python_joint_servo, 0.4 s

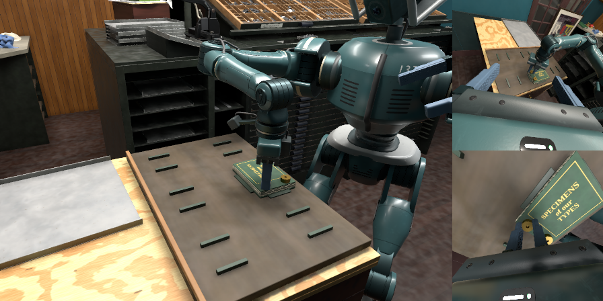R joints 101 37 -98 100 -82 87 130, 462 -142 83, 1 0 -100, -92 -39 -1, 21. L joints 68 45 -25 116 -82 76 8, 438 106 336, 37 -83 -42, -88 -45 13, 110. Torso joints 255. Base. Camera 1039 117 490, -74 -48 -47, -55 84 2
right.servo_j([1.764, 0.643, -1.718, 1.754, -1.432, 1.510, 2.268])
right.gripper.move(0.021)
left.servo_j([1.184, 0.779, -0.430, 2.026, -1.432, 1.322, 0.132])
left.gripper.move(0.110)
torso.move(0.255)
base.move(0.000, 0.000, 0.000)

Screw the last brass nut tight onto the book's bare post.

right.servo_j([1.773, 0.641, -1.733, 1.756, -1.430, 1.501, 2.903])
right.gripper.move(0.015)
left.servo_j([1.185, 0.779, -0.431, 2.025, -1.432, 1.322, 0.132])
